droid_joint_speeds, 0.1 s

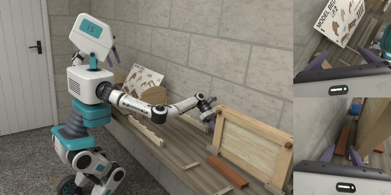R joints 63 66 -55 72 -157 91 88, 499 -736 65, 8 -81 -59, -100 -5 -7, 60. L joints 104 65 -55 100 -65 111 -11, 405 292 269, 22 -36 -91, -85 -52 0, 128. Torso joints 196. Base. Camera -620 -1386 731, 59 72 -36, 78 -62 4

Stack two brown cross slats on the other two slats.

[-0.03, -0.02, 0.00, -0.21, -0.01, -0.20, -0.04, 0.53, 0.00, -0.01, 0.00, 0.00, 0.00, 0.00, 0.01, 0.00, 0.000, 0.000, 0.000, 0.00]
